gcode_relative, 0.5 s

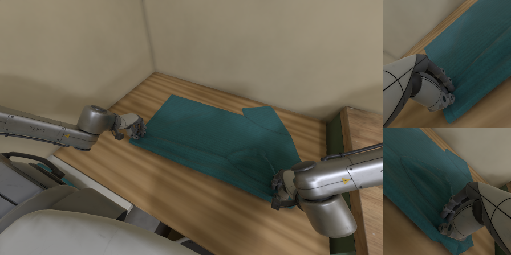R 440 -139 20, 3 1 -100, 98 20 3, 11, tips 16 37 134, 25 64 136, 6 64 136, -11 65 132. L 432 444 19, 3 0 -100, -99 10 -3, 4, tips 17 -41 134, 25 -62 135, 7 -61 135, -11 -57 131. Base. Head 26 49. Camera 124 35 595, 59 29 -75, 43 -90 0

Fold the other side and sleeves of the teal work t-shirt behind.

T1 G91 G1 X-17.3 Y-0.2 Z-0.2 A0.0 B0.0 C0.0 S14.7
T1 M100 (middle) 0.0 -1.0 -0.1
T2 G91 G1 X-17.1 Y0.0 Z0.0 A0.0 B0.0 C0.0 S6.1
